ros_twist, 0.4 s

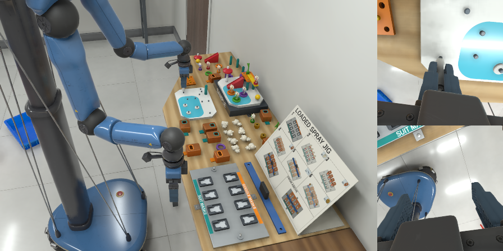R 388 -402 972, 0 0 -100, -5 -100 0, 94. L 481 394 870, 0 0 -100, 0 -100 0, 11. Base. Camera 363 -1165 1894, 7 76 -64, 100 -8 1

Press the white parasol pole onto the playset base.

right_twist: {linear: {x: 0.000, y: 0.000, z: 0.000}, angular: {x: 0.00, y: 0.00, z: 0.00}}
right_gripper: {position: 0.094}
left_twist: {linear: {x: 0.001, y: 0.000, z: -0.007}, angular: {x: 0.00, y: 0.00, z: 0.00}}
left_gripper: {position: 0.000}
cmd_vel: {linear: {x: 0.000, y: 0.000}, angular: {z: 0.000}}
